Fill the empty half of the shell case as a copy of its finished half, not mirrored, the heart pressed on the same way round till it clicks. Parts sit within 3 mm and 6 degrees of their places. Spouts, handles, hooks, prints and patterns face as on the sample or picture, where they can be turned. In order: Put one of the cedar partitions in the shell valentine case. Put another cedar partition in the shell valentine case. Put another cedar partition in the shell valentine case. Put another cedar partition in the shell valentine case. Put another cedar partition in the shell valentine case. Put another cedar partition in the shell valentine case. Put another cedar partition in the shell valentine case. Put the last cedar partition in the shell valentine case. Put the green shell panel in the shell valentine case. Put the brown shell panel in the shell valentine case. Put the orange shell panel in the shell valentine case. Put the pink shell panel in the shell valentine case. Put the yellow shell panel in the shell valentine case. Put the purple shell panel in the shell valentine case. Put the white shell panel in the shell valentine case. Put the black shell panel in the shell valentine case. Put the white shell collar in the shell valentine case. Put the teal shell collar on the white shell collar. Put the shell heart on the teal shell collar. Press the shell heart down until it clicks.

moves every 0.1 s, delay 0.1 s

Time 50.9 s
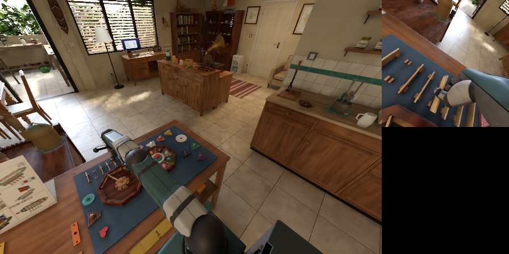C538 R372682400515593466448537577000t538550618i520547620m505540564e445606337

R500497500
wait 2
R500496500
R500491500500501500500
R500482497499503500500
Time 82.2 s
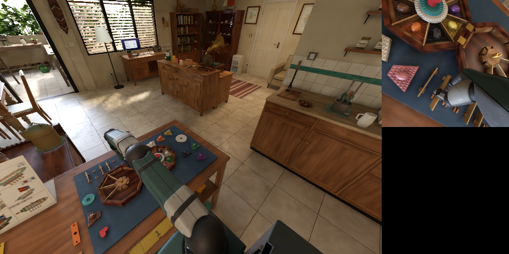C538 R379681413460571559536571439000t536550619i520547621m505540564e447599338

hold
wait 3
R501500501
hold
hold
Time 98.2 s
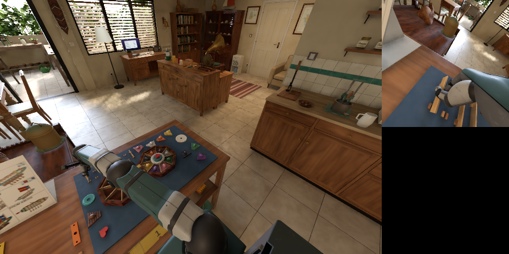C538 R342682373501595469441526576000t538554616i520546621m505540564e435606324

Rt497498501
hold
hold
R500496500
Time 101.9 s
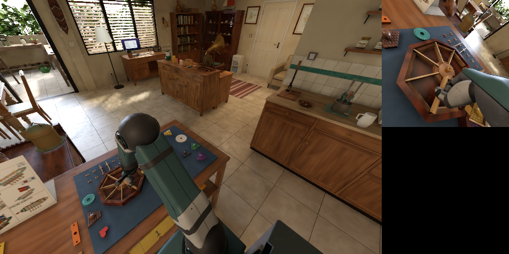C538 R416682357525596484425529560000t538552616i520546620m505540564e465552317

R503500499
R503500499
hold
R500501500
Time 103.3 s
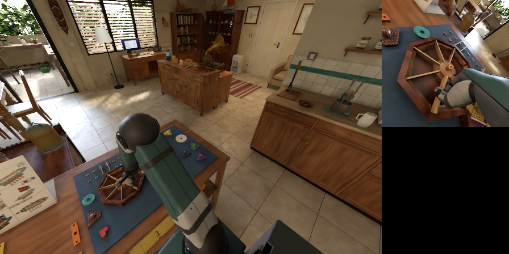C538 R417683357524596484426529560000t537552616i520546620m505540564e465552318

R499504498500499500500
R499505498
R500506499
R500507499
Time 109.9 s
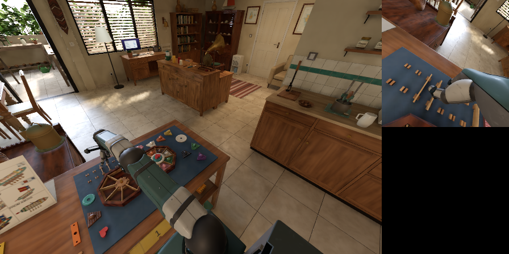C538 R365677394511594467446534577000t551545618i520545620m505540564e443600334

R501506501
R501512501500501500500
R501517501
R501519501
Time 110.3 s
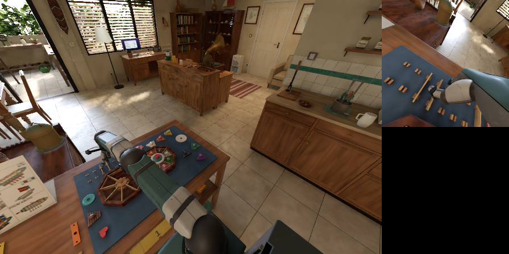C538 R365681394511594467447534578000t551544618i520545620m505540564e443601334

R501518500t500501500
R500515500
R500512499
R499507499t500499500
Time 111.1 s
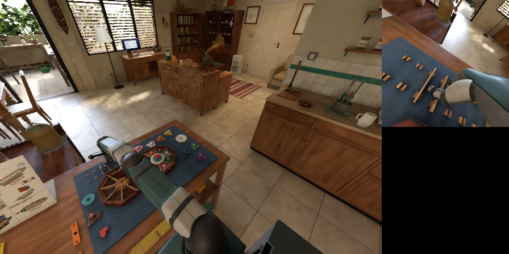C538 R365689393511594467447534578000t551544618i520545620m505540564e443607334

hold
Rt500499500
R499500499500499500500
hold
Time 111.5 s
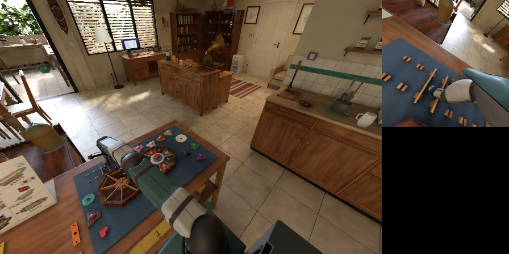C538 R365689393511594467447534578000t551544618i520545620m505540564e442608334

R499500499500500500500t500501500
Rt495504500
hold
Rt495502501
Rt495502501
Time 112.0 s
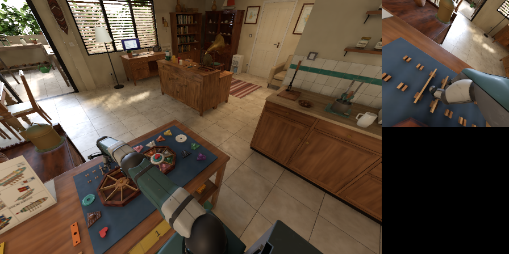C538 R364689393511594467447534578000t548546618i520545620m505540564e442608334

Rt495501501
Rt495501501
Rt495501501
Rt495501500
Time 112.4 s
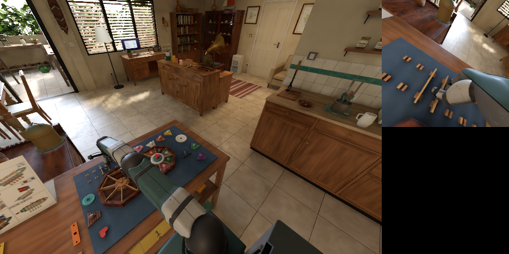C538 R365689393511594467447534578000t542548619i520545620m505540564e442608334

Rt495502500
Rt495502499
R500500499t495503499
hold
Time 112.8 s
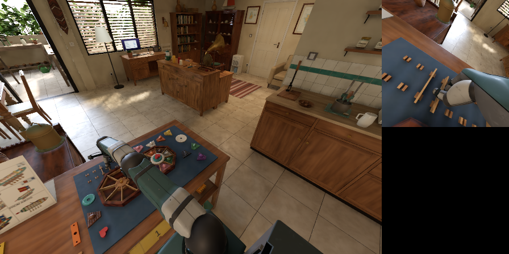C538 R365689393511594467447534578000t539548619i520545620m505540564e442608334

Rt496503499
R499500500t497502500
R499499500
hold
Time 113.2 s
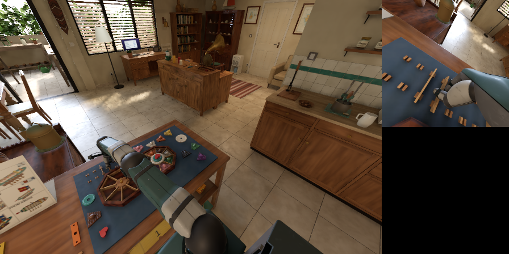C538 R365689393511594467447534578000t538549619i520546620m505540564e442608334

R500497499
R500496499
R499494500
R499493500
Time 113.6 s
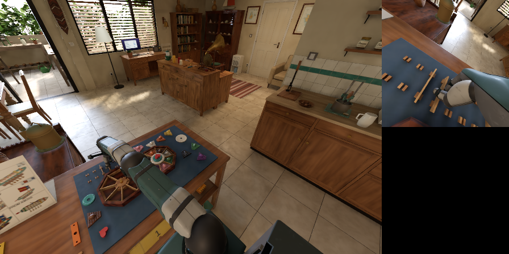C538 R365689393511594467447534578000t538549619i520546620m505540564e443607334

R499489499
R500486499
R500486500
R501489500
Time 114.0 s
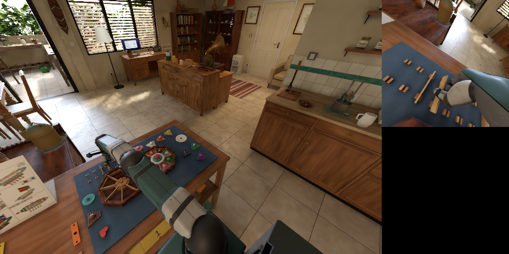C538 R364685393511594467447534578000t538549619i520546620m505540564e443604334

R500492500
hold
R500500500
hold
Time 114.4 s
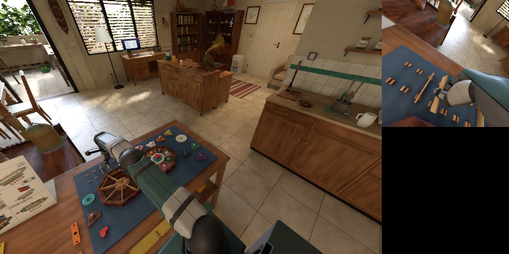C538 R365681393511594467447534578000t538549619i520546620m505540564e443602334

R500500500
R500496500
R501490500
R505480498501497500500
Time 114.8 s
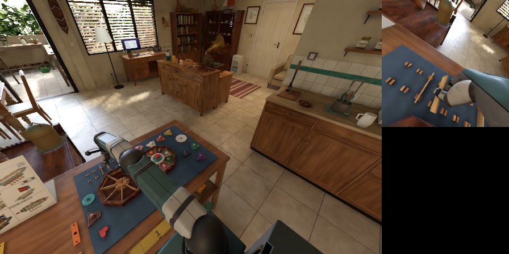C538 R365681393511594467447534578000t538549619i520546620m505540564e443602334

R512473494502492499500
R527476486505482496500
R542485479507473494500
R556493473510464492500
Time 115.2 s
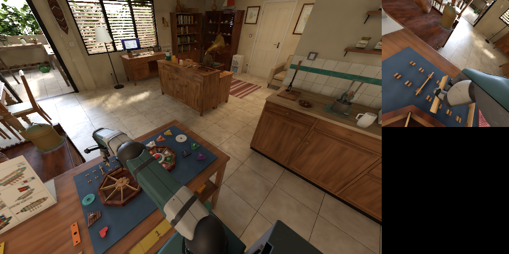C538 R368673391514594470441533574000t538549619i520546620m505540564e446587332

R566498470512457491500
R570500469513454490500
R569501470513455489500
R556501476510463490500
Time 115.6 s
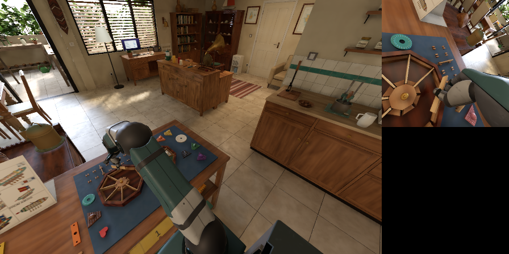C538 R396671380535594503411532533000t538549619i520546620m505540564e458561323

R541501483507472492500
R524505491504483495500
R511509497
R503510500500498499500
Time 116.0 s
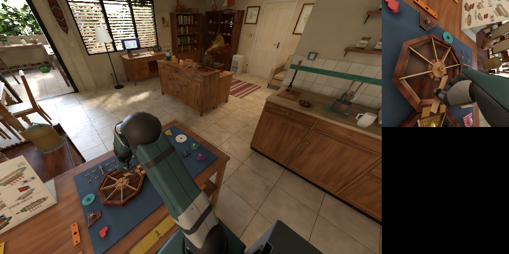C538 R413671373538588530408540500000t538549619i520546620m505540564e466551317

R501509501
hold
hold
hold
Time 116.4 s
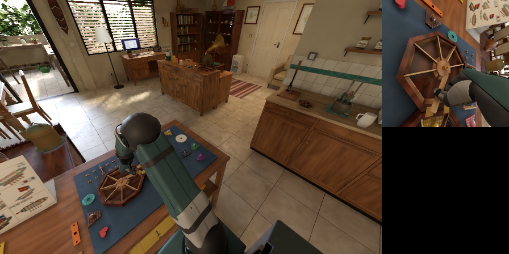C538 R415674373538587531409540498000t538549619i520546620m505540564e465553319

R498503498
R496506496500499500500
R496509495
R498510497500499500500
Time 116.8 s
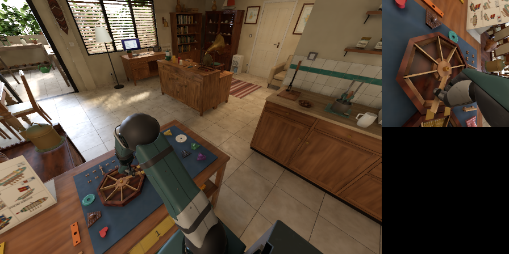C538 R414676372538587531409540497000t538549619i520546620m505540564e464553319

R500510499
R501508500
R502506500
R503505500
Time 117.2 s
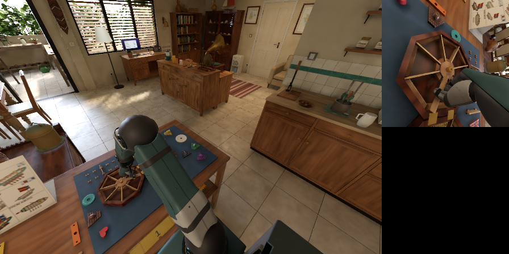C538 R413679372537587532409540497000t538549619i520546620m505540564e463555320

R502504501
R501503501
R501501501
R502500501500501500500
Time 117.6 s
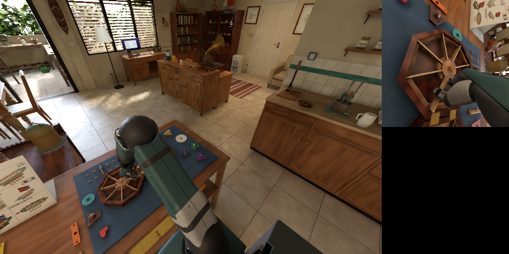C538 R414681372538587532409540497000t538550619i520546620m505540564e462556320

R503500501
R503501501
hold
R501501500
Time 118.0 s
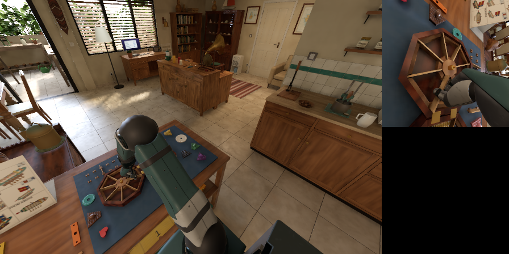C538 R415681372538587531409540498000t538550619i520546620m505540564e463556321

hold
hold
hold
R500500501500502500500
R501500501499503501500
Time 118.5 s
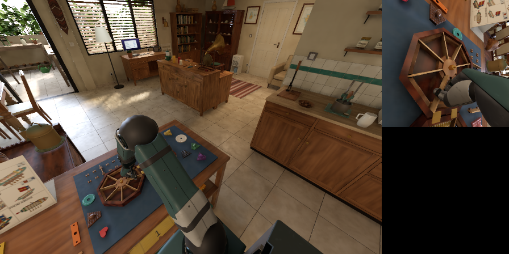C538 R415681372538587531409540498000t538549619i520546620m505540564e463556321

R501502500
R500503500
R500505500
R500505501
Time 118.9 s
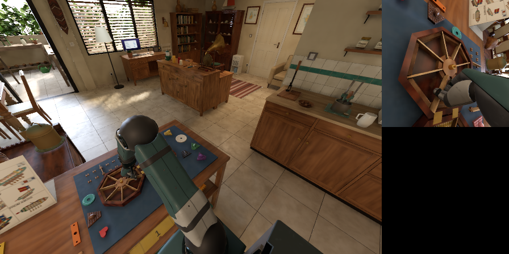C538 R415682372538588530408540500000t538550619i520546620m505540564e462556321

R499507501
R499508501
R499507501
R500504501
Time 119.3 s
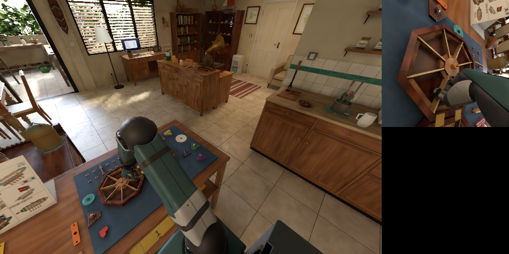C538 R415685372538588529408540500000t538550619i520546620m505540564e461558322

R500502500
hold
hold
hold
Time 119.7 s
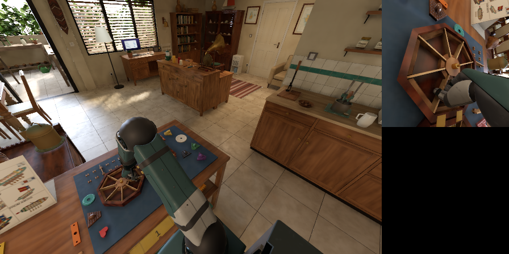C538 R415686372538588530408540500000t538550619i520546620m505540564e461558323

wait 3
Rt512490501i500498499
Rt516485501i500497498
Rt517483501i500496498
Rt514498496i500496498
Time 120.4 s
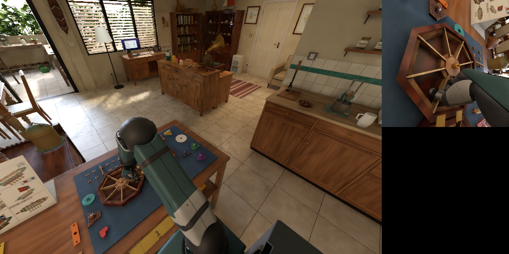C538 R415686372538588530408540500000t546542620i520545620m505540564e461559323

Rt508506495
Rt503509496i500499499
Rt499506498i499500500
Ri499502501
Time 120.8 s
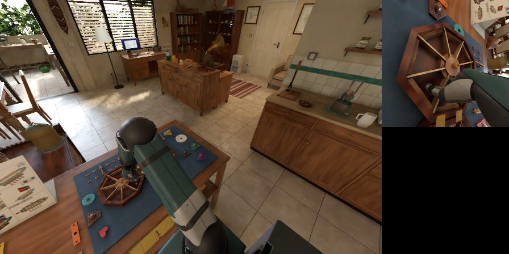C538 R415686373538588530408540500000t559542616i521544619m505540564e461559323

Ri498503501
Ri499503501
Ri500503501
Rt499500501i501500501
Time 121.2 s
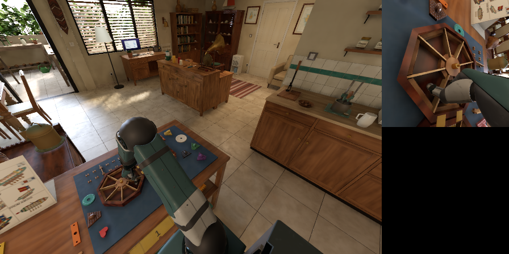C538 R415686372538588530408540500000t558544615i519547620m505540564e461558323

Rt496501502i501499500
R500499501500501500500t495501502i501498499
R499498502
R499496502i500497498
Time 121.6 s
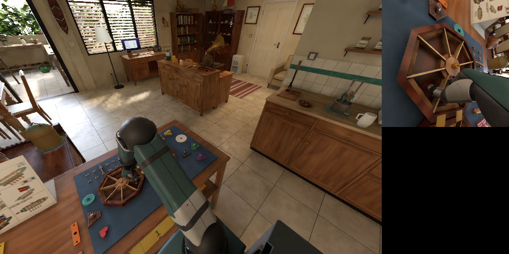C538 R415686373538588529408540500000t555545617i520546620m505540564e461558323

R499494502i500499499
R500492501t499500500i500499500
R500490501t498500500i500501501
R500483502500498499500
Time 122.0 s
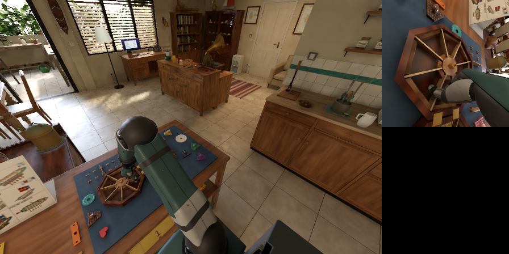C538 R415683373538588529408540501000t553545617i520545619m505540564e462558322

R499476505501494498500
R495475513503485495500
R492480522504475492500
R488488531505466489500
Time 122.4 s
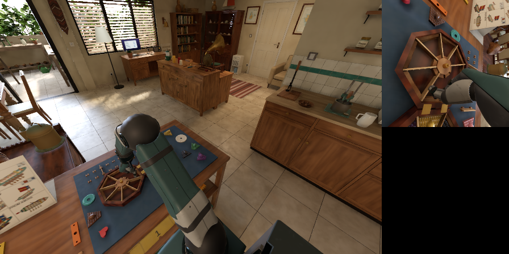C538 R413674377537585537411544488000t551545617i520545620m505540564e464554320

R486494536505460487500
R483496538505457487500
R481496539505455488500
R479497538505455488500
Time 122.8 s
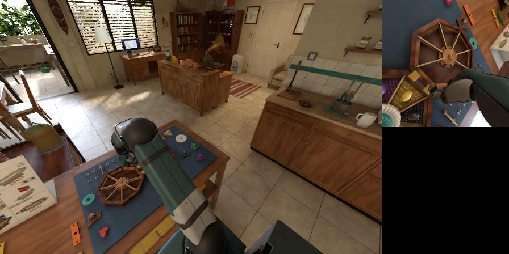C538 R406671392524576561439560449000t551545617i520545620m505540564e460561325

R478497538504454489500
R476498537503454489500
R475498535502455490500
R475499532502456492500
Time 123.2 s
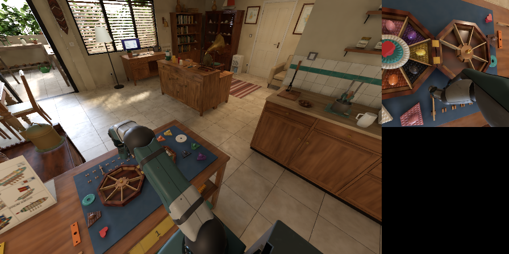C538 R396670408492572569491569428000t551545617i520545620m505540564e455574333

R477499528501459493500
R482501521501469495500
R487504514501479497500
R493510507501489499500
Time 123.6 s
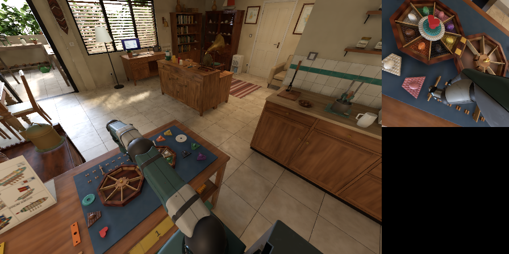C538 R387670417467573560531568434000t551545617i520545620m505540564e451593339

R497515503
R500514501
R500510501
hold
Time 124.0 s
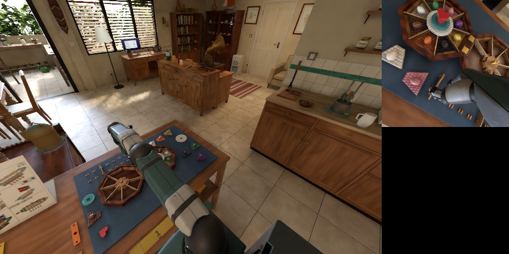C538 R385676419462573557538568438000t551545617i520545620m505540564e450601341

R500501500
hold
hold
R500503500t500499500
